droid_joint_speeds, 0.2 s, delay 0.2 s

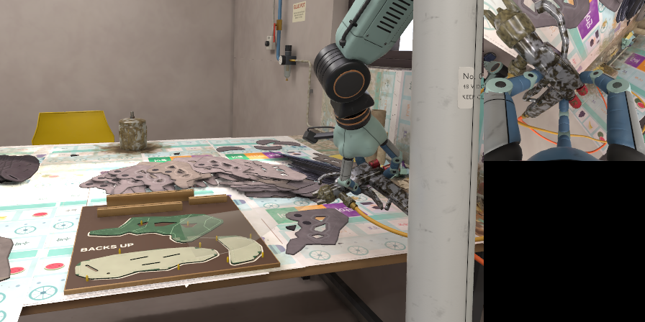R joints -34 4 135 -66 48 146, 350 62 166, 40 -46 -79, 37 -71 60, 59, tips 0 -45 145, 31 17 146, -29 16 146. Torso joints 188. Base. Camera -395 427 394, 96 -14 -26, -14 -99 2

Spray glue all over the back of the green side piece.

[0.02, -0.02, 0.01, 0.01, -0.03, 0.00, 0.69, 0.000, 0.000, 0.000, 0.005, 0.005, 0.005, 0.000, 0.000, 0.000, 0.000, 0.000, 0.000, 0.00]
